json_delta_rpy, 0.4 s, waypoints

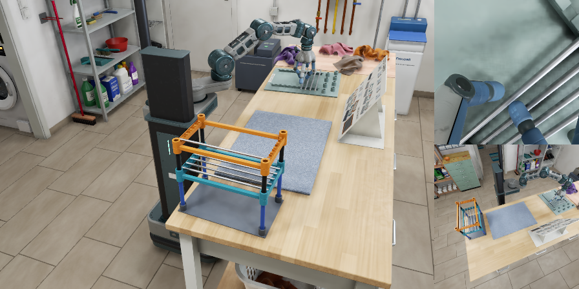R 539 -478 917, 0 0 -100, 9 -100 0, 14, tips 0 -17 157, 124 0 138, 0 16 157, -124 0 138. Base. Camera -1540 -884 1812, 76 36 -55, 40 -91 -4

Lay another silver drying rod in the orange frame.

{"arm": {"position": {"x": -0.1, "y": 1.2, "z": -9.4}, "rotation": {"roll": -0.1, "pitch": -0.1, "yaw": -0.5}, "thumb": {"thumb_x": 0.0, "thumb_y": -0.1, "thumb_z": -0.3}, "index": {"index_x": -0.2, "index_y": 0.0, "index_z": 0.1}, "middle": {"middle_x": 0.0, "middle_y": 0.3, "middle_z": 0.2}, "ring": {"ring_x": 1.2, "ring_y": 0.0, "ring_z": 1.3}}, "base": {"forward": 0.1, "left": 0.0, "turn_left": 0.0}}
